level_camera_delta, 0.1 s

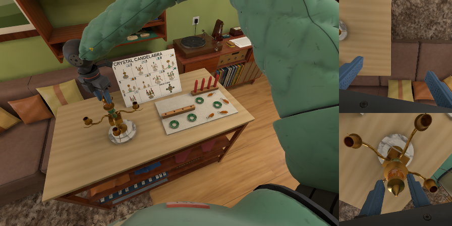R -303 425 433, 0 100 -1, 92 0 -39, 40. L -717 151 289, 0 100 0, -99 0 -17, 110. Base. Head -9 50. Camera 708, -2 78 63, 100 3 0

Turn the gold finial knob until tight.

R500501500500462500500 L499500498500500500500 B500500500
